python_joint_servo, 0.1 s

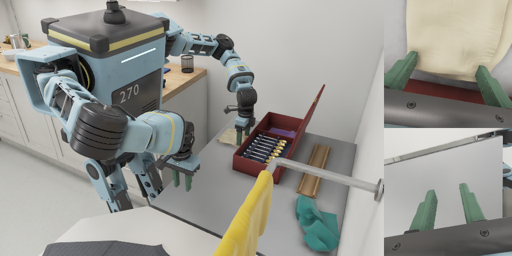R joints 101 27 -120 119 76 -64 5, 327 -109 101, 1 0 -100, -100 0 -1, 34. L joints 69 68 -95 108 69 -64 45, 346 378 21, -1 0 -100, 1 100 0, 86. Torso joints 511. Base. Camera 747 -718 750, -45 73 -50, 86 51 -2
right.servo_j([1.768, 0.479, -2.099, 2.084, 1.327, -1.115, 0.083])
right.gripper.move(0.034)
left.servo_j([1.212, 1.193, -1.654, 1.884, 1.196, -1.114, 0.781])
left.gripper.move(0.086)
torso.move(0.511)
base.move(0.000, 0.000, 0.000)

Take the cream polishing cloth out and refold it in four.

left.servo_j([1.226, 1.211, -1.642, 1.914, 1.207, -1.139, 0.784])
